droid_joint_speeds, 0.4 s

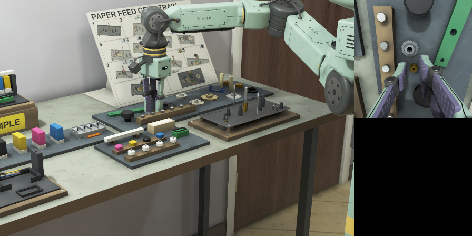R joints 26 108 -92 90 -72 88 -28, 743 185 34, 0 0 -100, 100 2 0, 22. Torso joints 552. Base. Camera -505 1156 570, 72 -61 -34, -64 -77 1

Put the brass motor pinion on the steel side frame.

[0.00, -0.01, 0.00, -0.02, 0.01, 0.01, -0.01, 1.00, 0.000, 0.000, 0.000, 0.000]
